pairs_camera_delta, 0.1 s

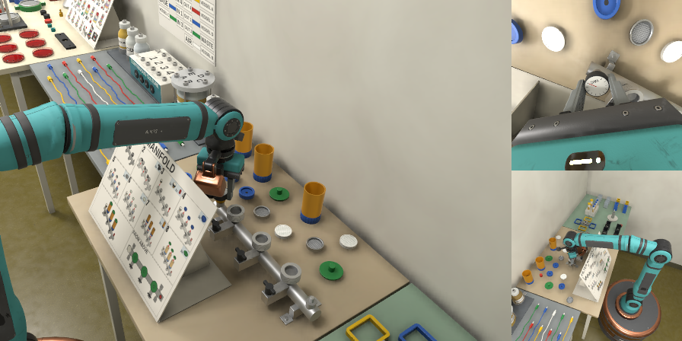R -92 58 1250, -5 80 60, 96 20 -18, 41. Base. Camera 901, 5 -79 -61

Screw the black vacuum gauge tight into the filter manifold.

position x=-2 y=-1 z=+0 rotation rx=-1.3 ry=+18.2 rz=+14.0 grip=-4
